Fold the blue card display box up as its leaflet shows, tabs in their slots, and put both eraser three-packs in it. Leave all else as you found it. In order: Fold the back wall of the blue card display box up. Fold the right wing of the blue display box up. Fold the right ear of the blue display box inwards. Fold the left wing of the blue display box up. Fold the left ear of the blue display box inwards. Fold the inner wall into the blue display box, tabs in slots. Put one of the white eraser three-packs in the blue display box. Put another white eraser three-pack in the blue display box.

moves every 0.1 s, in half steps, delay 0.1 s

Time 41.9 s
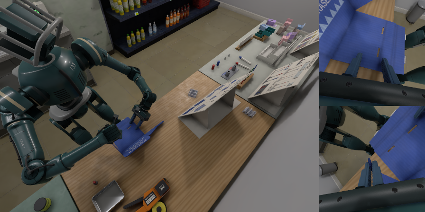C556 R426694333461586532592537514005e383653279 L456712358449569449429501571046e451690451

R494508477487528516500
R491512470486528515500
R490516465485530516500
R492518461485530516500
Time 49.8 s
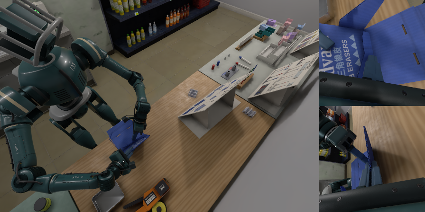C556 R462694315531555578555557438003e370660274 L459707334468582453479542588000e457682429

L515470576525520498500
L525480564528522497500
L535488552530522498500
L537490546530522498500e527444484
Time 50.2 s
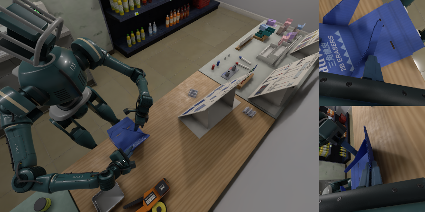C556 R462694316530555578555557438003e370660274 L462702348465590473493526596000e462675431

L532486535528522497500e528436480
L523478527528522497500e521438471
L509470515528524497500e515438459
L499462509528522494540e510440456
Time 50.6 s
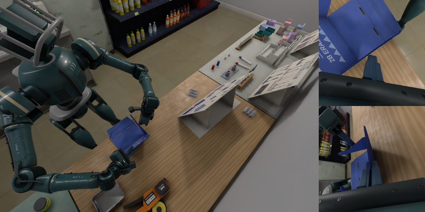C556 R462694316530555578555557439003e370660274 L469699356464593500511505599000e467663426

L489460510528522494500e505442456
L479464510528522497500e503436459
L469468511528522497500e501430462
L465474513525520498500e498434470
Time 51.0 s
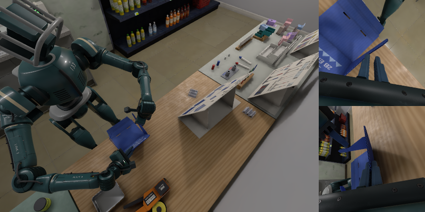C556 R462694316530555578555557439003e370660274 L466691358469592525528483595016e469649417

L477484509516512498500e498458482
hold
hold
hold
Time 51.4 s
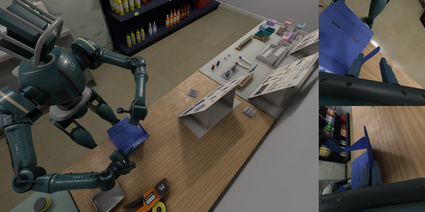C556 R462694316530555578555557439003e370660274 L461687360474588539537471588040e468640413

L493514510e505496508
L487530520e508496524
L486536525e509496527
L489532521500500500469e506492516
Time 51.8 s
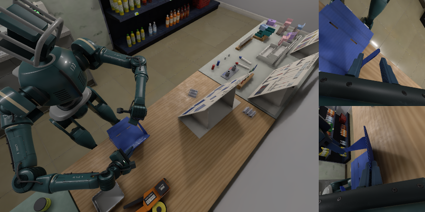C556 R462694316530555578555557439003e370661274 L460690362474588539537471589040e469639415

L491518511e503488507
L494506501500498500500e501488503
L495500497504492498500e498486492
L494500494506488494500
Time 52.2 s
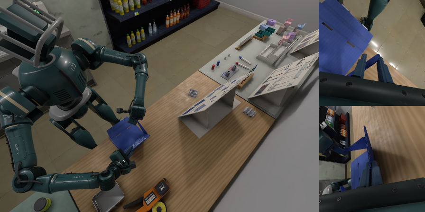C556 R462694316530555578555557439003e370660274 L458695365474588539536471589021e470637418

Re500500500 L500502493508482491500e494480484
L508506495512476486497e493472478
L516506501513472484500e495482490
L523506505513470484500e498494496
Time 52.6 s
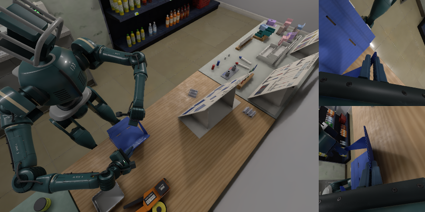C556 R462694316530555578555557438003e370660274 L458695363475587542522463590007e469633414

L531508511514470485506
L537514510514470485500
L537516505514470485500
R500500500 L535514501514472483500
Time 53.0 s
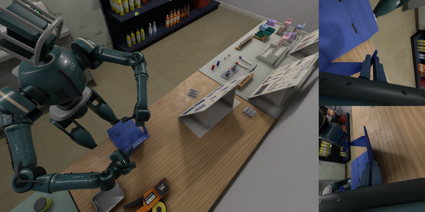C556 R462694316530555578555557439003e370660274 L464697365474586545496453588008e468633413

L533514500514472483500
L528514497513472484500
L520514494513472484500
L509508494512476486500
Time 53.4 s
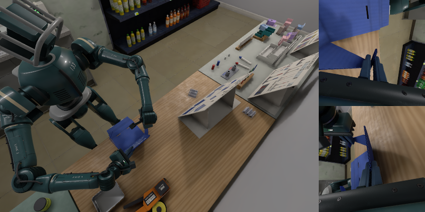C556 R462694315531555578554557438003e370660274 L471701365474584548471446579008e467635408

L480494494507486493500
L452482490
L432478480497502501500
L425482468496506502512
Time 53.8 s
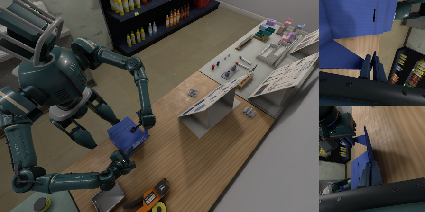C556 R462694316530555578555557439003e370660274 L467700363473582550459443571008e466634406

L429488458497508505500
L446490455497508505500
L485472464e480482465
L520452477496500502530e486460481
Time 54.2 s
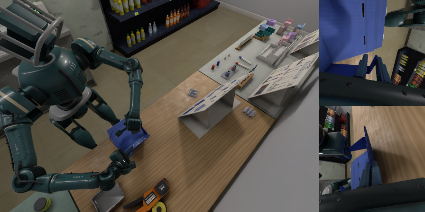C556 R462694316530555578555557439003e370660274 L453697355474583549464444575020e463633401

L516464494483496501500e509456523
L495488508471494500500
L483498515466492501500
R500500500502500501500 L482496512463490502500
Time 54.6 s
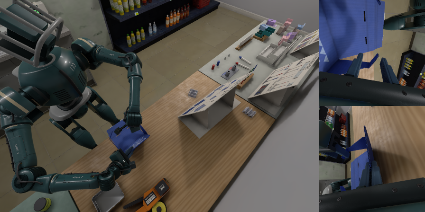C556 R462694316530555578555557439003e370660274 L454690353473588539463453580047e464625405

R503506495506500506500 L482496512463492502500
R507510493511500509500 L482498512463492502500
R508512491512500510500 L483500511463492502500
R507510493511500512500 L483502511463492502500
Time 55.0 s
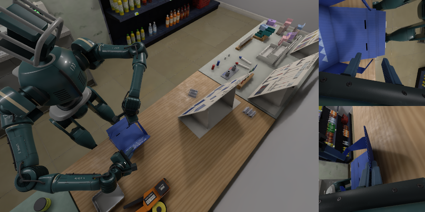C556 R462695315528552581552562442003e372661275 L450689356470595510457477588050e471624424

R507510493511500512500 L482506512463492502500
R508512491513500513500 L482510517463490502500
R508512491513500513500 L480520520466492501500
R509510494511500512500 L480526520466492501500
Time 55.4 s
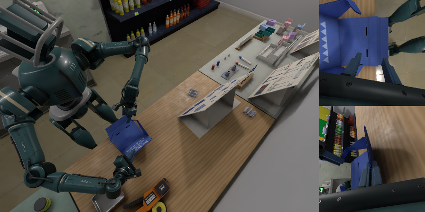C556 R464698313523546586546572449003e378663279 L447690359470593481451502587050e473627443

L480530520463492502500
L481532521463492502500
L481532521463492502500
L480530520463492502500e472536575
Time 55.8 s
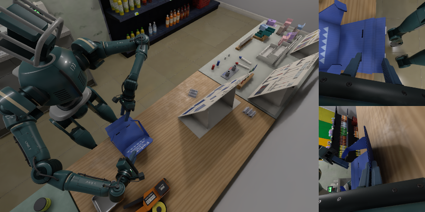C556 R465699312521542588543577453003e382664282 L442696363471584454446525580050e471635461

L479530522464492500500e470530569
L481528521467492500500
L488516514480496501500
hold
